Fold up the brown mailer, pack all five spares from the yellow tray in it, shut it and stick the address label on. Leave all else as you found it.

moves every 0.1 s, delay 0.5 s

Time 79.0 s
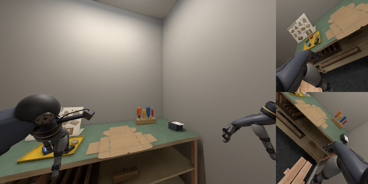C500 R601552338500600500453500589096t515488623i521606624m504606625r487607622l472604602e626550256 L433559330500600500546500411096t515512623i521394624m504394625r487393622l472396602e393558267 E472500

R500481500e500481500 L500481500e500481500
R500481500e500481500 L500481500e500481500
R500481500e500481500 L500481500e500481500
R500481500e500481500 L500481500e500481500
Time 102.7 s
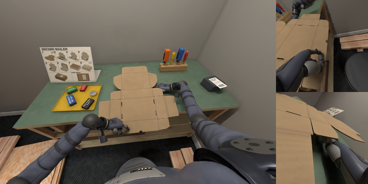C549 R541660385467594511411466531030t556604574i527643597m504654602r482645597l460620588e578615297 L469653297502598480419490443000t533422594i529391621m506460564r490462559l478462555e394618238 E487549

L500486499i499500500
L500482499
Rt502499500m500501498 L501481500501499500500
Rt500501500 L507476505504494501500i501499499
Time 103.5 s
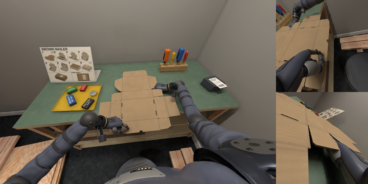C549 R538660385467594511411465531030t556604574i527643597m504654602r482645597l460621588e575616297 L469647297502598480419490442000t533422594i528391622m506460564r490462559l478462555e393617239 E487549

L523506530515485494500
L523507533514486493500
L522509534513488494500
Rm501500499 L517516532509493496500
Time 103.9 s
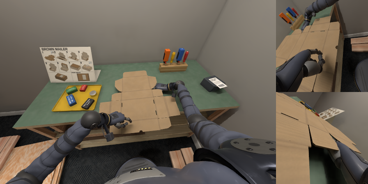C549 R538660385467594511411465531029t556604574i527643597m504654601r482645597l460621588e575616297 L476639303503600494430498428000t533422594i529390621m506460564r490462559l478462555e397619243 E487549

Rm501501499 L512523526504497498500
L506525516
L502523506501500500500
Rm499500500 L499524501
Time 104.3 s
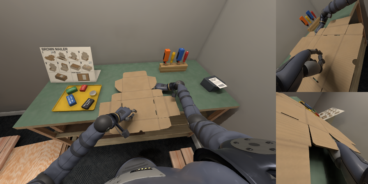C549 R538660385467594512411465531029t556604574i527643597m504653603r482645597l460621588e575616297 L486641318511598516448520417000t533422594i529390621m506460564r490462559l478462555e409626241 E487549

R499496499500499499500t500500501i500501499 L498526500i500501501
R497485496499495496500 L499522500i500502501
R496474492498491492500t501499500 Li500507503
R495469494498486490500t497501499 L500515500t500500501i500509505
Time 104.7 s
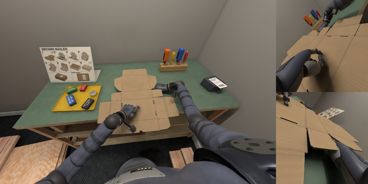C549 R538660385467594511411465531029t556604574i527643597m505654602r482645597l460621588e575616297 L490649328513596523453526416000t533422594i529390621m506460564r490462559l478462555e417629242 E487549

R495470498498482490500t503500498 Li501511505
R494476503498481490500t500502498 Lt500501502i501512505
R494484501499481489500t505499498 Lt500502503i502512505
R498489488499486491500t503500497 Li502515506
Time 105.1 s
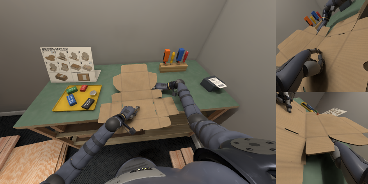C549 R537656384471595509409469527030t554604576i526644597m504654602r482645597l460621588e576615298 L490653329516595527454531417000t533421593i528383618m506460564r490462559l478462555e417630239 E487549

R503494473500493494500t506499498 Lt500502503
R505499465l500499500 L500514499t499503503i501516506
R505504464t508498499 Li501517506
R504511466t508497499 Li502515506
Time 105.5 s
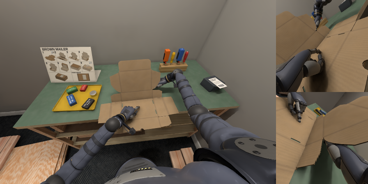C549 R536646382485599501401485503029t552605575i527644597m504654602r482645597l460621588e576608307 L491654329516595527454532417000t533421593i528382618m506460564r490462559l478462555e417630239 E487549

R503515470499499500500l499504495 Li502516506
R502512482t509496500 Li502517506
R501504498t508497500
R498494520 Li501519506
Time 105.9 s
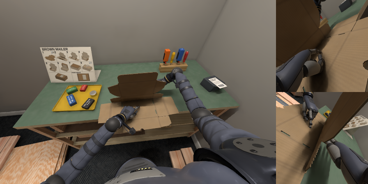C549 R536643371493600500400493494028t551606574i527644597m504654602r482645597l461619589e580609303 L491653329516595527454532417000t533421594i528383618m506460564r490462559l478462555e417630239 E487549

R496488539t510496501 Li501519507
R495496549501501502500t508496501 Li501520507
R499509549500504505500 Li501521507
R517517536501510506500t501498503 Lt500502501i500524507
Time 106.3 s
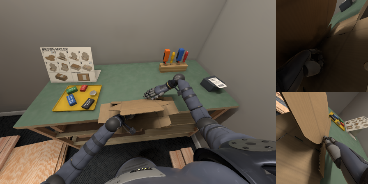C549 R537647361492600499400492494028t550606573i527644597m504654602r482645597l460620589e585615293 L490653329516595527454532417000t533422595i529384619m506460564r490462559l478462555e417630239 E487549

R537518521502516506500t499498505 Li500525507
R550510509502517506500t496501503 Li499525507
R554505504502515505500t495501502
R553503500502511506500t495502501 Lt500500501i499525507
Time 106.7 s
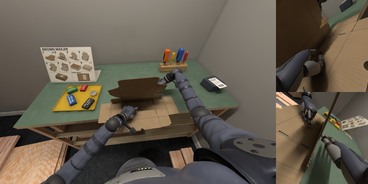C548 R535643376489599499401489495031t565603569i527644597m504654602r482645597l460620588e579609305 L491653330516595528454532417000t532422595i529384619m506460564r490462559l478462555e418630240 E487549

R550501496501508507500t496502499 Lt501500500i499526507
R548499490502505508500t499501499 Li499527507
R543497487502503509500t499501499 Lt500499500
R527498491501502506500t499501500 Lt500499499i499527506
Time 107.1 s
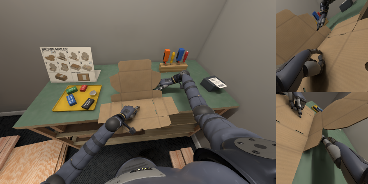C549 R551649384480598503403480516033t562601575i527644597m504654602r482645597l460620588e581606305 L490653330516595528454532417000t532423595i529386620m506460564r490462559l478462555e417630239 E487549

Rt498501500 Li499527506
Rl500502497 Li499528506
R499501502500500499500 Li499528506
Li499529506
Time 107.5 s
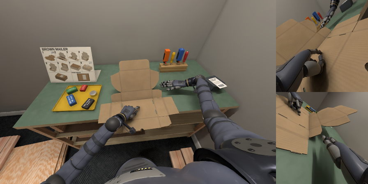C549 R572648380470595509409469525031t558603575i527644597m504654602r482645597l460621588e591606299 L491653330516595528455532417000t533423595i529387620m506460564r490462559l478462555e417630239 E487549

hold
Rt501500500 Li498529506
R499501501 Li498530506
Rt501499501i500498502m500498502
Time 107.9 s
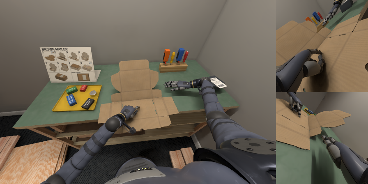C549 R576648379467594510410465526030t556604575i527644597m504654602r482645597l460621588e594606297 L491653330517595528455533417000t533422595i529388620m506460564r490462559l478462555e418630239 E487549

Rt500495506i501492508m500478516r500491509l500499500
Rt496489513i502480517m501423521r503446524l502479513 Li498531506
Rt488483516i502475519m501394483r507403501l511436509
Rt478482512i502481513m501418447r507410456l516421476
Rt481487507m501466448r502451443l511446452 Li498532506
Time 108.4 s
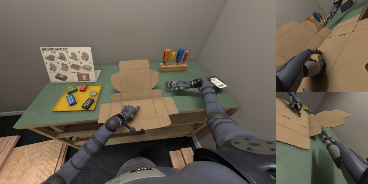C549 R576648379467594510410466526030t557603574i527644597m504654602r482645597l461620588e594606297 L491653330516595528455533417000t533422595i529388621m506460564r490462559l478462555e417630239 E487549

Rt490492502i500492504r500491461l507484461
Rt496497501m500500493r501501486l503500483
Rt500497501m500501494r500501494l502501495 Li498532505
R491506500501500505500t500498500 Li498533505
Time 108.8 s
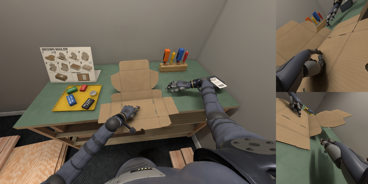C549 R576648379467594510410466526000t551592588i529625613m505573621r489585620l466591604e594606297 L491653330516595528455533417000t533422595i529388621m506460564r490462559l478462555e417630239 E487549

R475515499504500514500r500500499
R465516498504500515500l500500499 Li498532505
R464506497502500508500
R467496496
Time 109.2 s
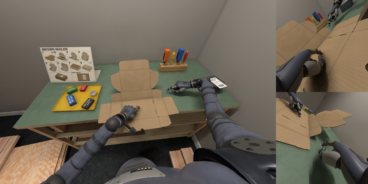C549 R576648379467594510410465526000t533580594i529611621m506539569r490537561l477537557e594606297 L491653330516595528455533417000t533422595i529389621m506460564r490462559l478462555e417630239 E487549

R470492495
R479490490500499501500
R492489481501497504500 Li498531505
R500488474501497504500
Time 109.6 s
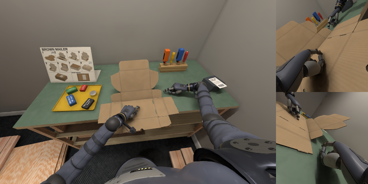C549 R567652378453587514416451525000t533578594i529610621m506540564r490538558l478538555e589611295 L491652330517594528455533417000t533422595i529390621m506460564r490462559l478462555e417630239 E487549

R499487472501498503500 Li497530506
R491488472500501502500
R482491473500504501500
R475496477502508499500i501500500
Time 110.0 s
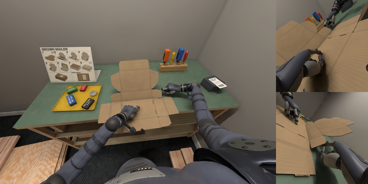C549 R554649375452586514417450524000t533578594i529610621m506540564r490538558l478537554e586617290 L491652330517594528455533417000t533422595i529390621m506460564r490462559l478462555e418630239 E487549

R470502481504512498500
R467507487505516497500
R467510494504518496500i501501499 Li499531505
R470512502503517496500
